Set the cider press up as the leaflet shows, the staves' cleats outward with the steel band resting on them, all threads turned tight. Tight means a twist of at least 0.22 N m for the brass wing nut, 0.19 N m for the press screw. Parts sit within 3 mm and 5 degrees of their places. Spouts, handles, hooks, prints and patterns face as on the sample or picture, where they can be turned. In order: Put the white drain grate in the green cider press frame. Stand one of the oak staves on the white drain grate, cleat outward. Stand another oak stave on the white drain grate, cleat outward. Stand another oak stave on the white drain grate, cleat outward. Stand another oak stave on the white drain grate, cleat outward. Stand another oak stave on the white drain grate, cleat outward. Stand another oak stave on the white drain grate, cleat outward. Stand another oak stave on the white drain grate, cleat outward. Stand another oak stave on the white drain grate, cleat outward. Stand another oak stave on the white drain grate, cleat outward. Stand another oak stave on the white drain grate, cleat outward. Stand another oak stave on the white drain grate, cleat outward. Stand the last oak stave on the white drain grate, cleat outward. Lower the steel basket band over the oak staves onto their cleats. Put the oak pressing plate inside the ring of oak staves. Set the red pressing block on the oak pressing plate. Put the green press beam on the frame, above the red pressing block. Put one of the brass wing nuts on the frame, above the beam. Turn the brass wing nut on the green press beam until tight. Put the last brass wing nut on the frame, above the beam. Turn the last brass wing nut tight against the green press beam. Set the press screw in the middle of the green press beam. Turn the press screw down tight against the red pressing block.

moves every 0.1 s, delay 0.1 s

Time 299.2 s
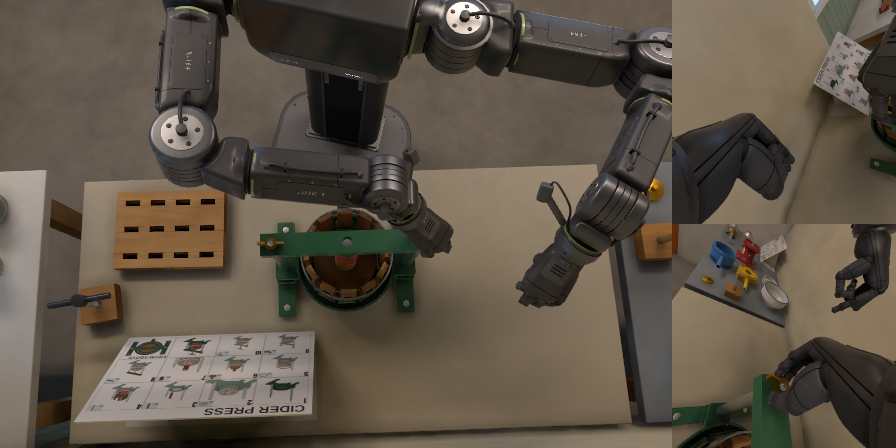C578 R538744294498600499586501448019t512522604i519551605m505555605r491536547l482535543e444695318 L571724271495600492555510583000t518463567i515460605m505463562r492466555l481468550e622705355

Rt500496500r500499503l500499502
Rt500499500i500506500m500503500r500498506l500498505
Rl500499503
Rr500500503l500500501
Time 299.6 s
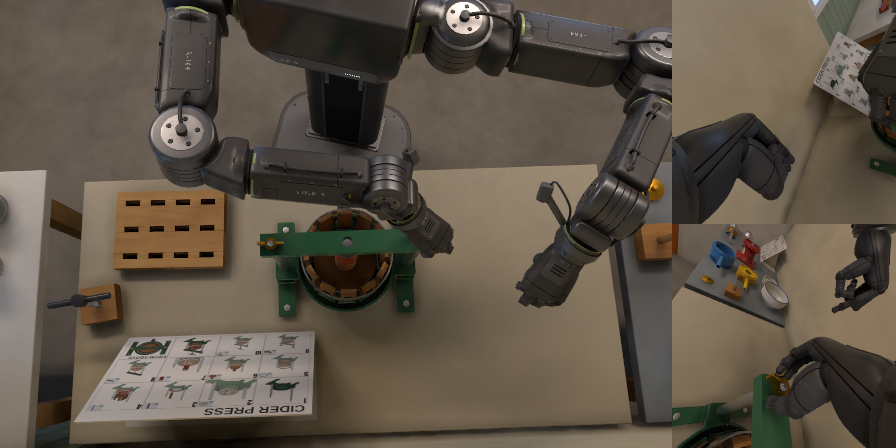C578 R538744294499600499586501449030t512518604i519560605m505560605r491534552l481533546e444695318 L571724271495600492555510583000t518463567i515460605m505463562r492466555l481468550e622705355

Rr500500502l501500501
R499495501
R499488501r500500502
R499481501l500500501
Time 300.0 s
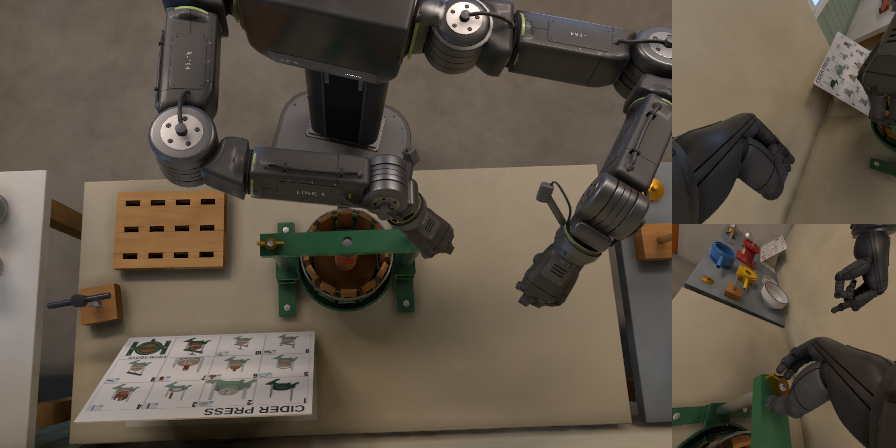C578 R538742294499600499586501448029t512518604i519560605m505560605r491534554l482533548e444695318 L571724271495600492555510583000t518463567i515460605m505463562r492466555l481468550e622705355

R500477502r500500501l500500501
R500481502l500500501
Rl500500501
R499495501
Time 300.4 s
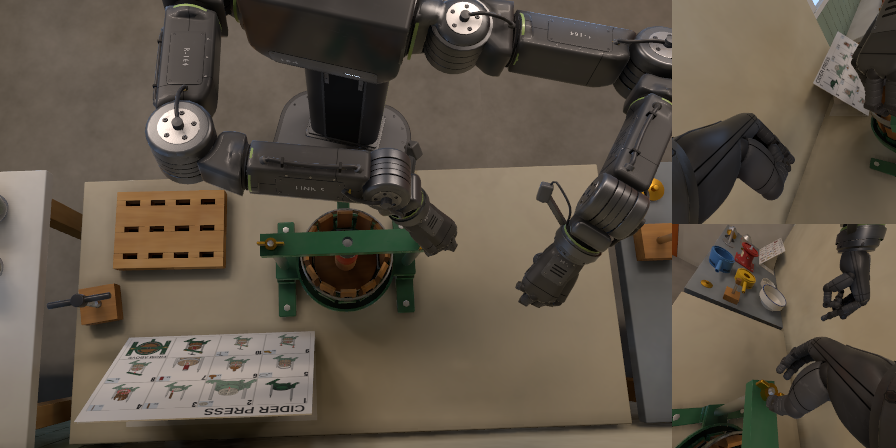C578 R538736294499600499586501449029t512518604i519560605m505560605r491534555l482533549e444692319 L571724271495600492555510583000t518463567i515460605m505463562r492466555l481468550e622705355

hold
Rl501500501
hold
Rt501501500i501501500
Rt518509500i501510501m500507502r500499502
